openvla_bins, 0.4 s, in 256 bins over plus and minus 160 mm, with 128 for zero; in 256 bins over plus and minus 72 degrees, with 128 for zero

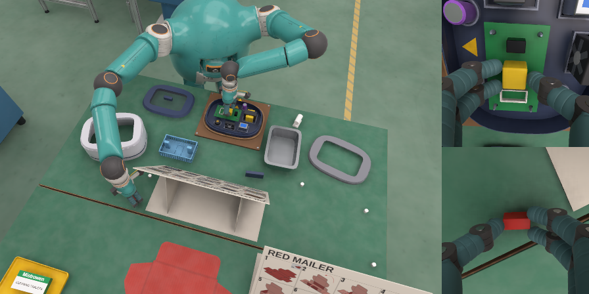R -327 185 1141, 0 52 86, 72 60 -36, 22, tips 0 -20 145, 12 20 147, -12 20 146. L 35 -158 1322, 1 50 87, -28 83 -47, 23, tips 0 20 145, 12 -21 146, -12 -21 146. Base. Camera 1100, 0 -52 -86

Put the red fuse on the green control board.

128 129 130 128 128 128 13 128 135 126 128 124 127 128 124 126 128 121 116 128 128 128 47 128 129 128 128 128 128 128 128 128 128 128 128
